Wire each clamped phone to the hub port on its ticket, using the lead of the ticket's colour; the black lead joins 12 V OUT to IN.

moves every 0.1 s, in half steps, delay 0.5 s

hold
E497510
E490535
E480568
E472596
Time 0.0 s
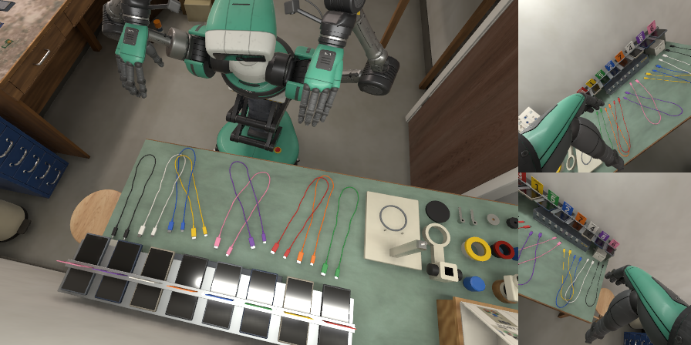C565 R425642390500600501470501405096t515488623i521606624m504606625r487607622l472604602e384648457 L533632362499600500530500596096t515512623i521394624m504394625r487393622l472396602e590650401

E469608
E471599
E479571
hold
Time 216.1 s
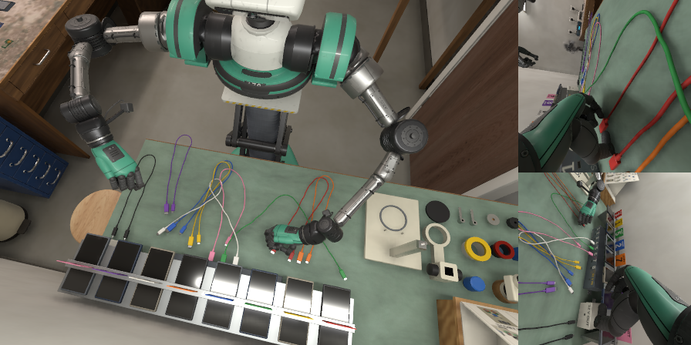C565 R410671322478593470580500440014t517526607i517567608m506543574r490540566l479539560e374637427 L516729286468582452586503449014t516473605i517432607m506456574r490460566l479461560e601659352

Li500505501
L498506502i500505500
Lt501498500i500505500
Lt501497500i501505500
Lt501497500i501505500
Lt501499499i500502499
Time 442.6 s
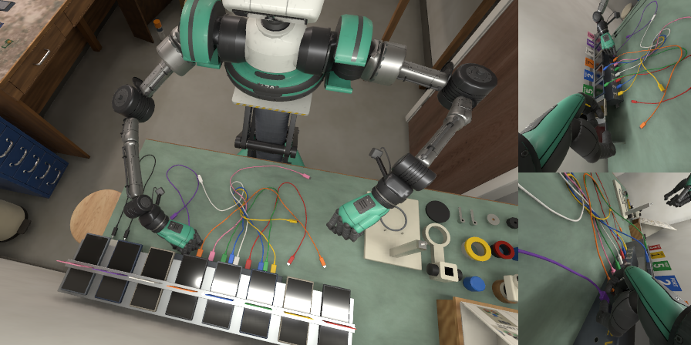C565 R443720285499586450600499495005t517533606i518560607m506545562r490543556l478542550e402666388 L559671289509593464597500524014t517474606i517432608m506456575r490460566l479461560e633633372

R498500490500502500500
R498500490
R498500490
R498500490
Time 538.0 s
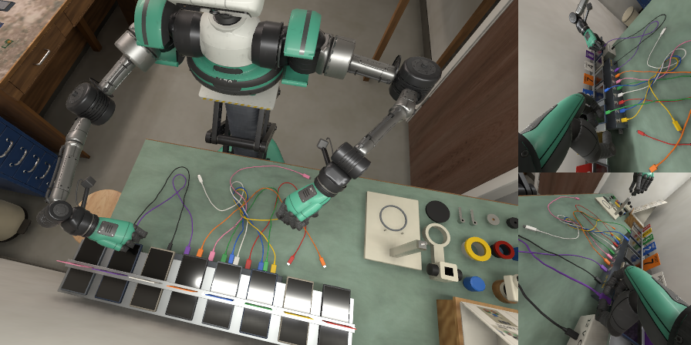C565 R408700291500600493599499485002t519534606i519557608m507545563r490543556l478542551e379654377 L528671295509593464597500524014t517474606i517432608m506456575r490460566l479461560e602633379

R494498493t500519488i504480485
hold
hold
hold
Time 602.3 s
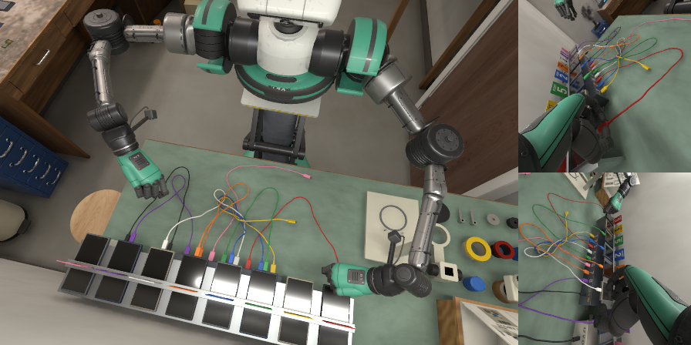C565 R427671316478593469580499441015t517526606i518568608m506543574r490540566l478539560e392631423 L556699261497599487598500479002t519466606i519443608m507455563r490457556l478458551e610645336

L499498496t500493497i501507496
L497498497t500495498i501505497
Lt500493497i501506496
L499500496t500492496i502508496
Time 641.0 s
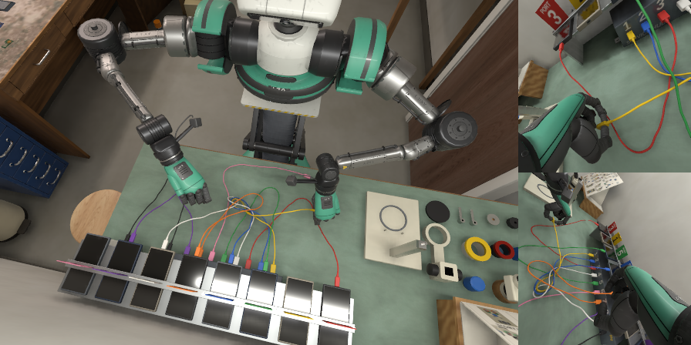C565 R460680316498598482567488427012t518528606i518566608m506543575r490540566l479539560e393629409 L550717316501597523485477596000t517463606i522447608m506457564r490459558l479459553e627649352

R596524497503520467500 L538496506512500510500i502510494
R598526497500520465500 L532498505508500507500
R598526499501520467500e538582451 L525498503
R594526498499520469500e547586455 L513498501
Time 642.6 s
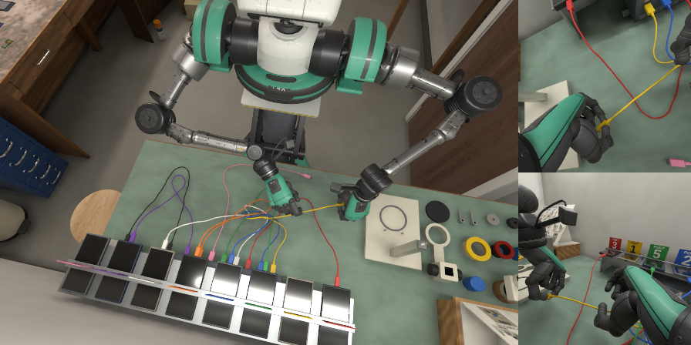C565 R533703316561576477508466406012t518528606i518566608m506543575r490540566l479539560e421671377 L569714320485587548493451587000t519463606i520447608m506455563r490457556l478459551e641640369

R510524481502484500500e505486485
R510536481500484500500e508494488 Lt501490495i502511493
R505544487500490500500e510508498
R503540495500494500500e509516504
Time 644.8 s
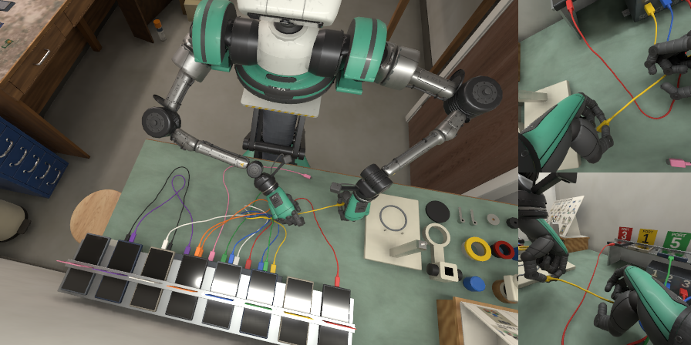C565 R536716312562577484518466408012t518528606i518566608m506543575r490540566l479539560e424673376 L569714320485587548493451587000t519463606i519447608m506455563r490457556l478459551e641640369

R500498502499502506500t500502500i500495500
Rt500503500i500495500
Rt500503500i500495500 Lt500490495
Rt500503500i501495499
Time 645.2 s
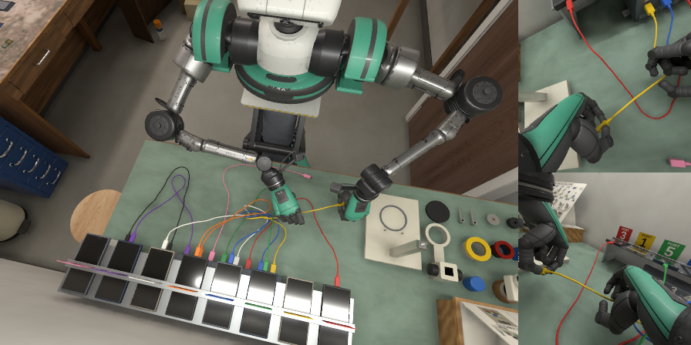C565 R535717312544586476518466408004t518533606i518560608m506543575r490540566l479539560e428672371 L569714320485587548493451587000t519463606i519447608m506455563r490457556l478459551e641640369

Rt500503500i501495499
Rt500504500i501495498
Rt500505500
Rt500503498m500500499r500500499l500500499
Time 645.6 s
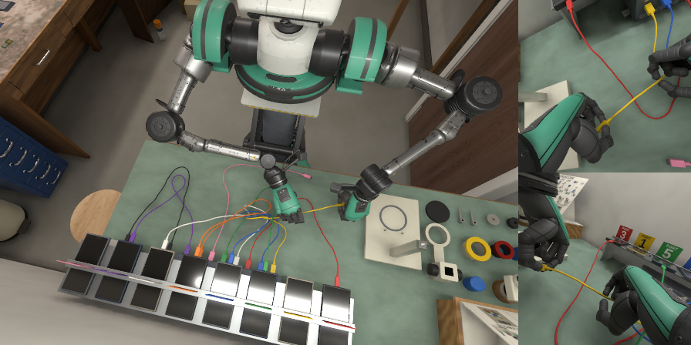C565 R535717312540588475518466408000t518535606i519554608m506543575r490540566l479539560e429670369 L569714320485587548493451587000t519463606i519447608m506455563r490457556l478459551e640640369

Rt501508495i502492494m500500497r500500497l500500497
R500500500504496491500t501512492i502488491l501500497 L500500500500496508500
R500502500508492480500t501513492i503487491m500500497r500500497 L500502500499492515500
R500504500512492479500t501512493i503488492m500500497r500500497l501501497 L500506502495490515500
R500504500517494482500m500500497r500500497 L500508502490490512500
R500504498520496487500m500500497r500500497 L500510502488492509500
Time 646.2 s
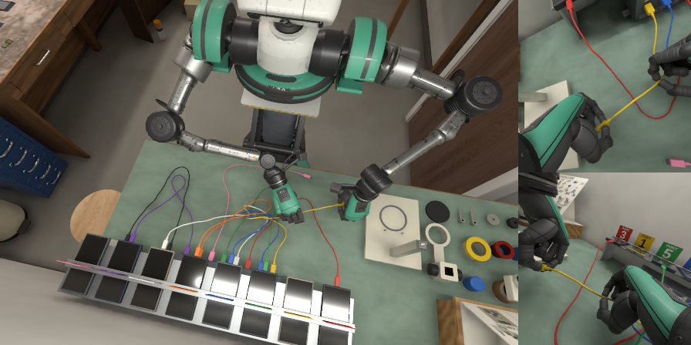C565 R535717312540588475518466408000t518537607i519552609m506543574r490540566l479539560e429670369 L569714320485587548493451587000t519463606i519447608m506455563r490457556l478459551e641640369

R502506500523496491500m500500497r500500497l500500498 L500512500487494507500
R502506500525498494500m500500497l500500498 L502514500487496505500
R502506500528498498500m500500497r500501497l500500498e504460472 L500516500484496503500
R502506502529498502500m500500497l500501498 L500516500482496500500
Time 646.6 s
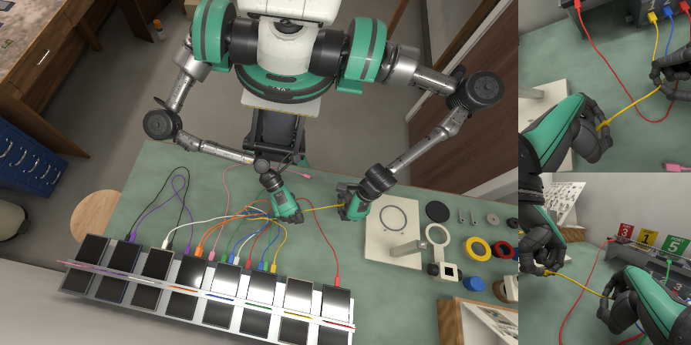C565 R535717313552584483518470406000t518538606i519551608m507544570r490540562l479540556e427671371 L568715320475586545492452588000t519463606i519447608m506455563r490457556l478459551e642638373

R500508500529500504500 L500518500481496498500
R502508502532500505500m500501498r499501499 L498518500483498496500
R502508502530500508500l500501499 L498518500482498494500
R502508500529500510500m500501499r500501499e526456468 L500516500482498492500
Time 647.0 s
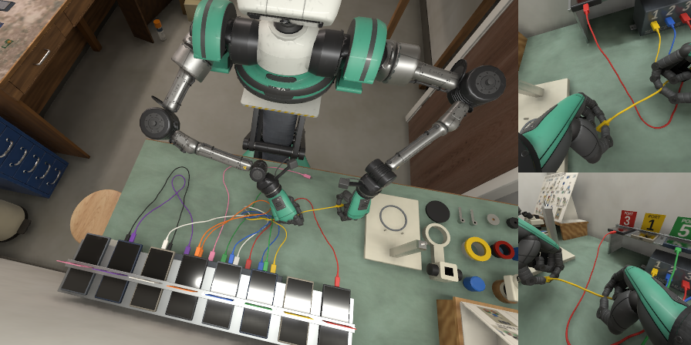C565 R536719313557582499518486403000t518538606i519551608m507544566r490540559l479540553e426667369 L568718320470589535491461592000t519463606i519447608m506455563r490457556l478459551e643637377

R502508500529498512500r500502499 L500516502482498492500t500491496i502511492
R502506502530498514500 L498516500483498489500
R502506502528498514500 L498516500485498489500
R502506502523496513500 L498516500487498488500
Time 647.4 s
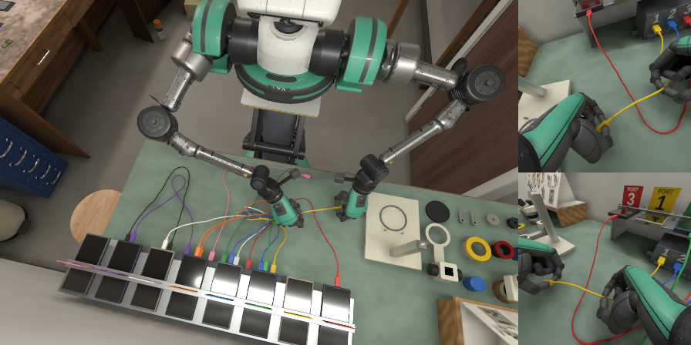C565 R536720314555582516519506402000t518538606i519551608m507544564r490541557l478541552e429658363 L568722320471593524488472595000t518463606i519447608m506455563r490457556l478459551e644637378

R502504502520494514500 L500512500487498487500
R502504502518494515500 L500510500489500486500
R502504502514494515500 L500508500491500488500
R502502502509494514500 L498506500495498487500
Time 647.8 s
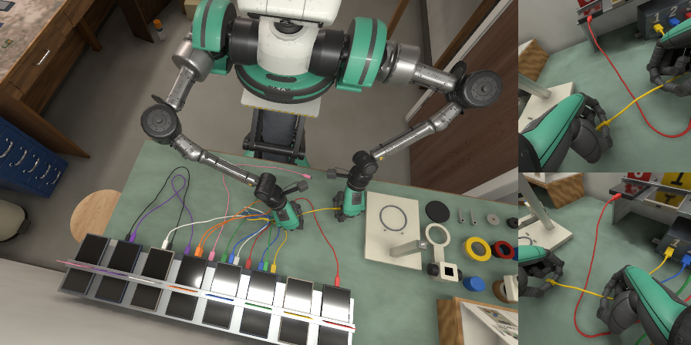C565 R536722314547581534518529406000t518538606i519551607m507545563r490543556l478542551e435650357 L568725319477597511486486598000t518464606i520447608m506455563r490457556l478459551e643639377

R500500500505494513500 L498502500497498488500
R500498500502496508500 L500500500500500492500
hold
hold
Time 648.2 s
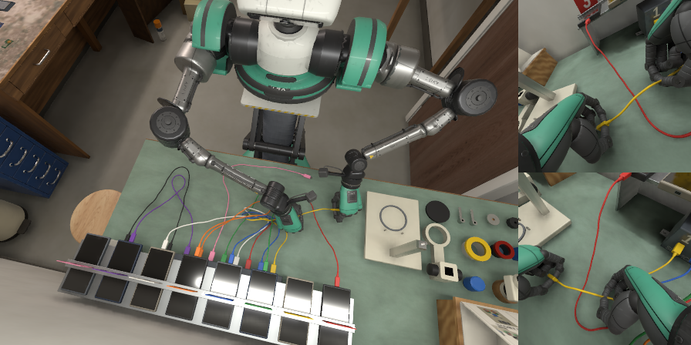C565 R536723315536579549517546413000t518538606i519551607m507545563r490543556l478542551e442649354 L569729319488599501484497599000t518464606i521447607m506455563r490457556l478459551e642643373

hold
hold
R500502500 Lt502490496i501511492
hold
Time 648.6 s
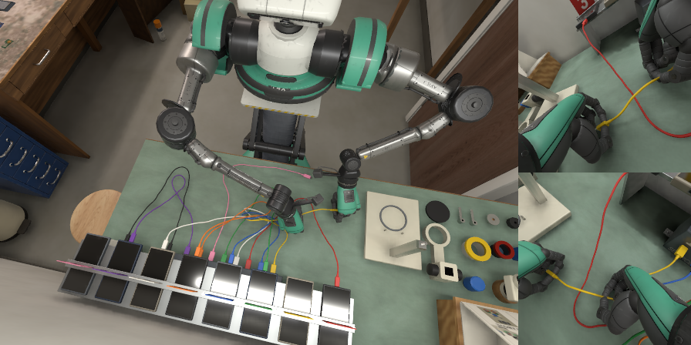C565 R536723315528580553516550415000t518538606i519551607m507545563r490543556l478542551e446648352 L569729319495600500483499599000t518464606i521447607m506455563r490457556l478459551e640645371

R502502500
hold
hold
hold
Lt501495498i501506497
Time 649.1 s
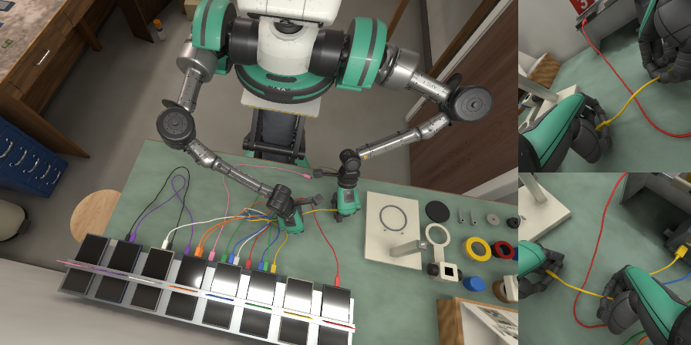C565 R536724315528580553516550415000t518538606i519551607m507545563r490543556l478542551e447648352 L569729319495600500483499599000t518464606i520447607m506455563r490457556l478459551e640645370

Lt500500499i500501500
Lt500501500i500499500
Lt500501500i500498500
Lt500502500i500498500
Lt500503500i500497499
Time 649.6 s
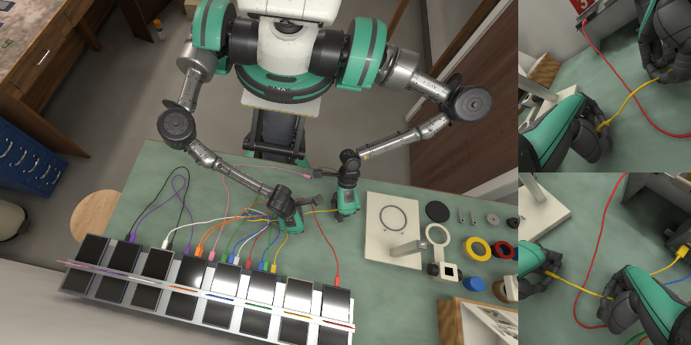C565 R536724315528580553516550415000t518538606i519551607m507545563r490543556l478542551e447648352 L569729319495600500483499599000t518464606i519447607m506455563r490457556l478459551e640645370

Lt500509501i499490499m500501504r500501504l500500502
Lt499507500m500500506l500501503
Lt500503500m500500506r500502507l501502506
Li499497501m500500506
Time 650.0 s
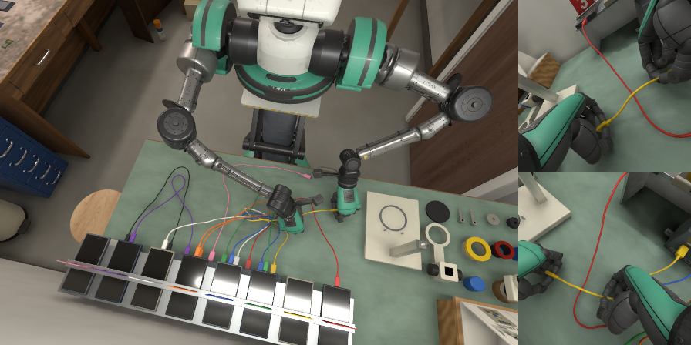C565 R536724315528580553516550415000t518538606i519551607m507545563r490543556l478542551e447648352 L569729319495600500483499599001t518466607i519445608m506455563r490457556l478459551e640645370

Lm500501505r500500503l500500503
Lt500499500m500501504r500500502l500500502
Lr500500502
Ll501501502
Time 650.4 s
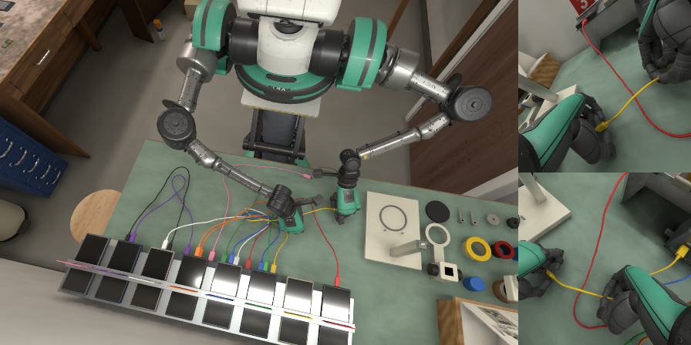C565 R536724315528580553516550415000t518538606i519551607m507545563r490543556l478542551e447648352 L569729319495600500483499599013t518474607i518436607m506455567r490458559l478459553e640645370

Lr500500502
Lr500501501
hold
hold
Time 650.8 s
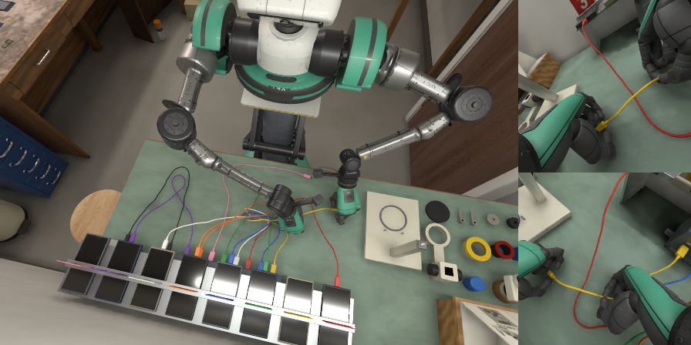C565 R536724315528580553516550415000t518538606i519551607m507545563r490543556l478542551e447648352 L569729319495600500483499599013t518473607i517434608m506456573r490459563l478460557e640645370

hold
hold
hold
hold
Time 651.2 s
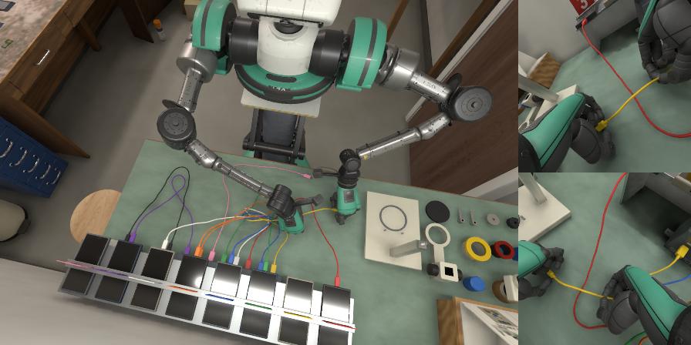C565 R536724315528580553516550415000t518538606i519551607m507545563r490543556l478542551e447648352 L569729319495600500483499599012t518472607i517434608m506457574r490460566l479461559e640645370

hold
hold
hold
hold
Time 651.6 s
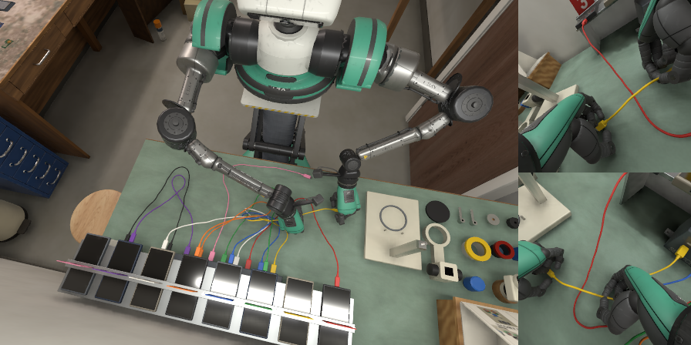C565 R536724315528580553516550415000t518538606i519551607m507545563r490543556l478542551e447648352 L569729319495600500483499599012t518472607i517434608m506457574r490460566l479461559e640645370

hold
R500500500505498503500
R500498500514496507500
R500498500523494509500
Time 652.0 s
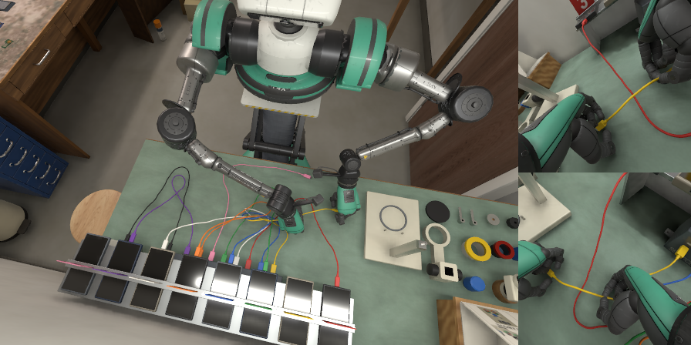C565 R536724315528580553516550415000t518538606i519551607m507545563r490543556l478542551e447648352 L569729319495600500483499599012t518472607i517434608m506457574r490460566l479461559e640645370

R500498500529494512500
R500498500534494513500
R502496500534492515500e575520496
R502496500534492515500
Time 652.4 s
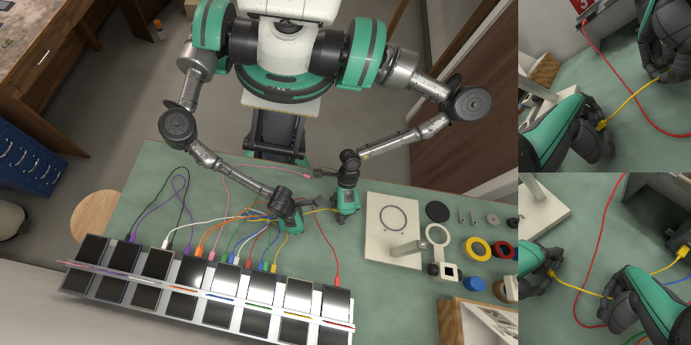C565 R536724315527580554516551416000t518538606i519551607m507545563r490543556l478542551e448648352 L569729319495600500483499599012t518472607i517434608m506457574r490460566l479461559e640645370

R500498502531492512500e583522506
R500498502520494508500
R501500504511496506500
R500498500505498505500
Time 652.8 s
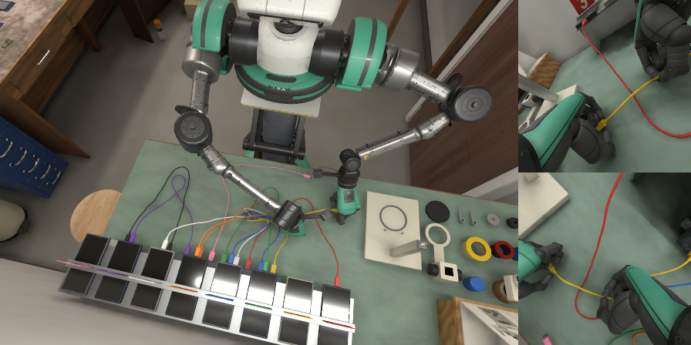C565 R535723315517567572514571431000t518538606i519551607m507545563r490543556l478542551e458650350 L569729319495600500483499599012t518472607i517434608m506457574r490460566l479461559e640645370

R500500500502500502500
hold
hold
hold
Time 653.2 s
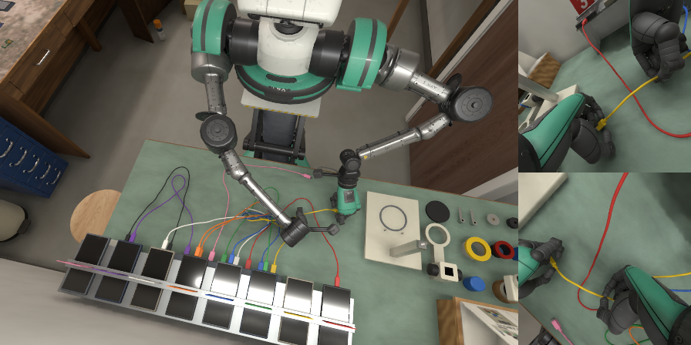C565 R535722316508553584511584446000t518538606i519551607m507545563r490543556l478542551e474654351 L569729319495600500483499599012t518472607i517434608m506457574r490460566l479461559e640646370

hold
hold
hold
hold
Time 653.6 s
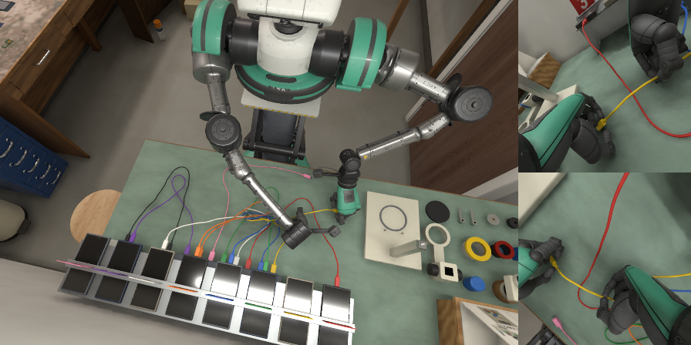C565 R535722316507551585510585448000t518538606i519551607m507545563r490543556l478542551e477654352 L569729319495600500483499599012t518472607i517434608m506457574r490460566l479461559e640646370

hold
hold
L500498500495500503500
L500494500490500508500
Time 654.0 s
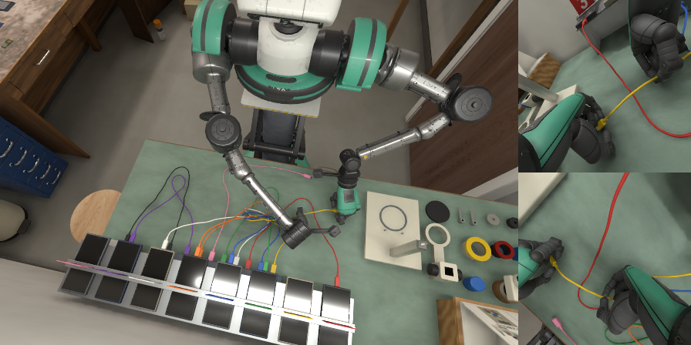C565 R535722316508552585510585448000t518538606i519551607m507545563r490543556l478542551e477654352 L569729319495600500483499599012t518472607i517434608m506457574r490460566l479461559e640646370

L500494502483500514500
L502494502478498519500
L502496500474498522500
L502498500475500524500
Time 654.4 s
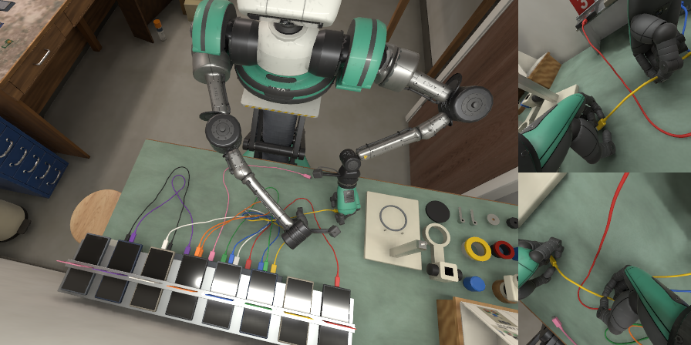C565 R535722316508552585510585448000t518538606i519551607m507545563r490543556l478542551e477654352 L569729319495600500483499599012t518472607i517434608m506457574r490460566l479461559e640646370

L502500500476500522500
L502500500478500519500
L500500502483500514500
L498500502490500508500
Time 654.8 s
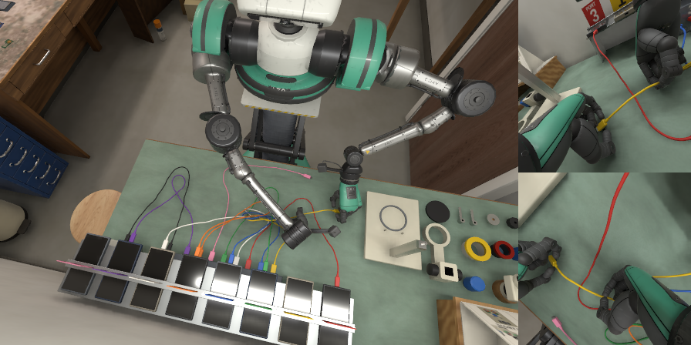C565 R535722316508552585510585448000t518538606i519551607m507545563r490543556l478542551e477654352 L569728318486598488483510598012t518472607i517434608m506457574r490460566l479461559e642644374

hold
L500500500498500502500
hold
hold
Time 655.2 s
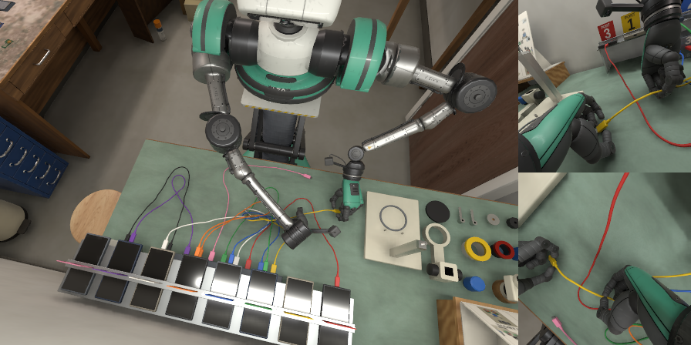C565 R535722316508552585510585448000t518538606i519551607m507545563r490543556l478542551e477654352 L568728318470590469480525595012t518472607i517434608m506457574r490460566l479461559e643642378

L502500500498496498500t500497500i501503500
L502498500494494499500t500495500i501505500
L500498502494496499500i501505500
L500500500496498499500i500505500
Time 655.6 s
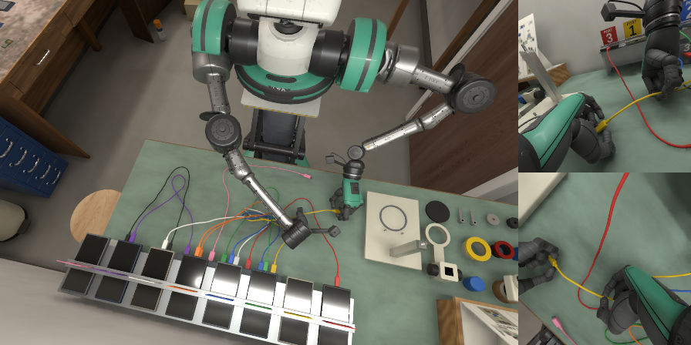C565 R535722316508552585510585448000t518538606i519551607m507545563r490543556l478542551e477654352 L568728318467588466479528594012t518472607i517434608m506457574r490460566l479461559e643643378

Li500505500
Lt499499500i500505500
Lt500498500i501506500
Lt500500499i500502499
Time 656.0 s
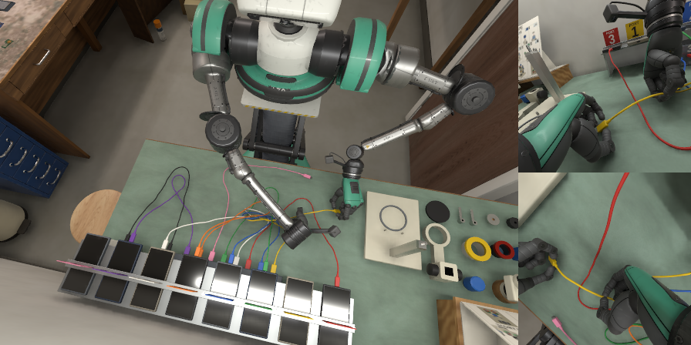C565 R535722316508552585510585448000t518538606i519551607m507545563r490543556l478542551e477654352 L568728317468587463477531592007t518469607i518437608m506457574r490460566l479461559e643644378

Lt501495497i501506496m500500498r500499498l500499498
Lt501490494i502509493m500500497r500500497l501500497
Lt501489494i502510494m500500497r500500497l501500497
Lt501489495i502511494m500500497r500500497l501499497
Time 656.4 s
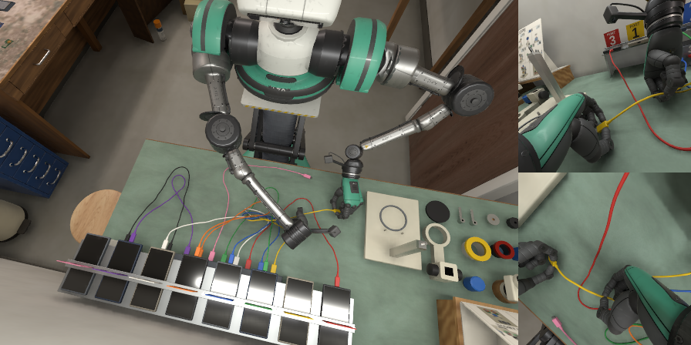C565 R535722316508552585510585448000t518538606i519551607m507545563r490543556l478542551e477654352 L569728317469587462476532592003t518467607i518441609m506457574r490460566l479461559e643644377

Lm500500497r500500497l501500498
R500498500498500498500t500505497i501496496m500500502r500499502l500499501 L500498502i502512493m500500497r500500497l500500498
R500498500493502497500t499494501i499510500m500500504r500499504l501499503 L500496502502502498500m500500497r500500497l500500498
R498498498489504496500t498486501i497519501m500497508r500496507l501497506 L498496500503502495500
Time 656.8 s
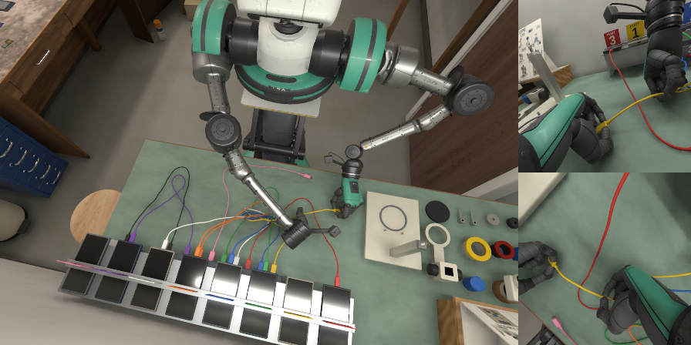C565 R535722316508552585510585448000t518538606i519551607m507545563r490543556l478542551e477654352 L569728317469587462476532592001t518466606i518443608m506456572r490460564l479461558e643644377

R498500498483504496500t499484502i498521501m499499509r500498508l501498507 L498494500505502493500m500500497r500499497l500499498
R498498498478502495500t499488501i498513500m499500507e443504500 L498492500507504492500
R498496498474504493500t500495500i500504500 L500492500508504490500t504490496m500500497
R498488498471504490500l500500501e434506506 L498490500508504488500i494510493m500499498r500499499l500499499
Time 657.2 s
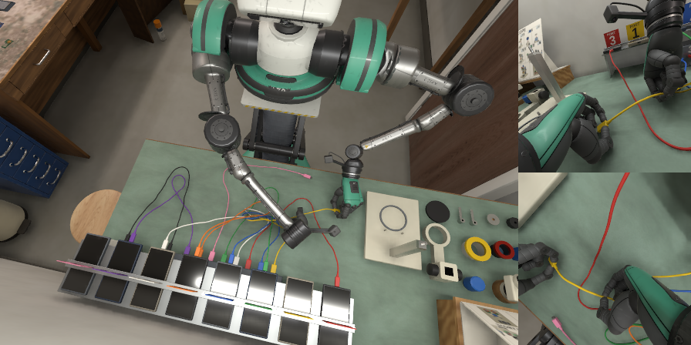C565 R535722316508553585511584447000t518538606i519551607m507545564r490543557l478541551e476654352 L569728317469587462477532592000t518465605i523444608m506456568r490460560l479461554e643644377

R496482499469504488500t500500499 L498488500510504488500
R493474497469504488500 L498488500510504488500t505490495i495511492m500499499r500499499l500499499
R492468500467504489500 L498490500510506488500
R492462500469504488500 L498490500510506488500
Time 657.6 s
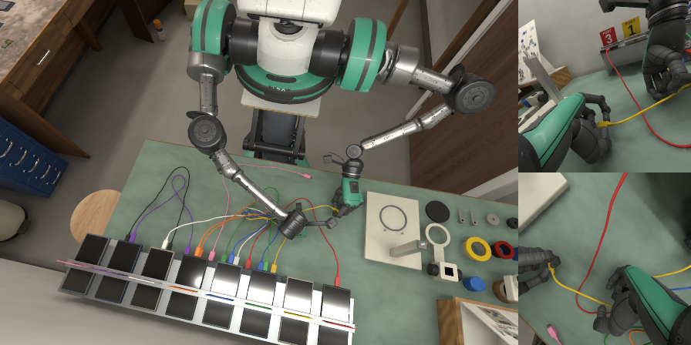C565 R535722315512563576512575435021t517523607i517572608m506544573r490540565l479539559e466654351 L568727318473590466480529594000t516464605i527446608m506456565r490459557l479460552e643643378

R492458500469502490500 L498490500510504488500i500511493r499498499
R492458502471502490500 L498490500510504488500
R492460502473502490500 L498490500508504488500
R494464501477502491500e466482512 L498492500508504490500
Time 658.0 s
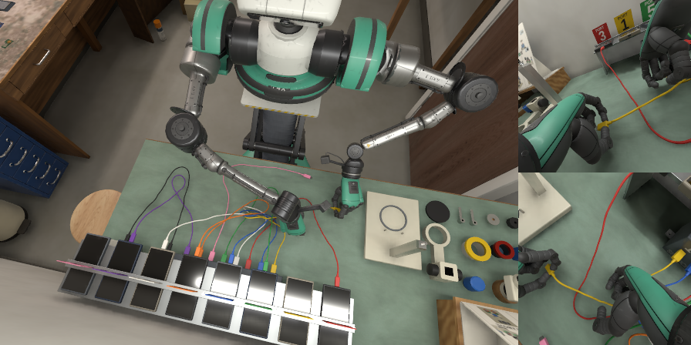C565 R534719314519576562515560421021t517522606i517572608m506544574r490540566l479539559e452654352 L568725318480594473485525596000t517465606i523444608m506455563r490458557l478459551e643642378

R494468501482500494500 L496494501507504492500
R496476499487500495500 L498494500503502495500
R498486498 L500498500503502497500
R498494500498500498500 L500498500502500498500
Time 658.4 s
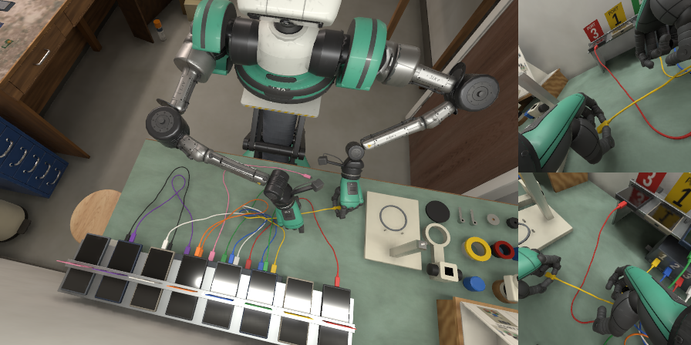C565 R533710314528587540518536408021t517522606i517572608m506544574r490540566l479539559e440651355 L568723318488597481491518598001t520465606i519444608m506455562r490457556l478458551e643641377

hold
hold
hold
R498488500t500503500i500498499 L499488496
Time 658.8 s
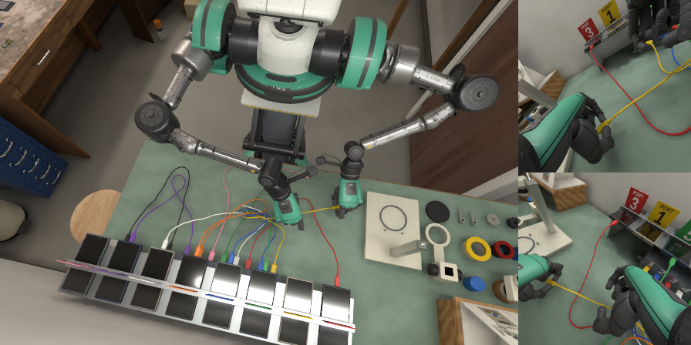C565 R532704313533590528519523405021t517522606i517572608m506544574r490540566l479539559e433648357 L568722318493599485494515599001t520465606i519444608m506455562r490457556l478458551e643641376

R492474502i500496499 L496476493500502500500
R476466501498498502500t500502500i500498500 L493466487500510500500
R460462503497494507500i500498500 L490462484502520498500
R442462505496488509500t501505498i501494498m501500498r500500498l500500498 L485458481501528496500
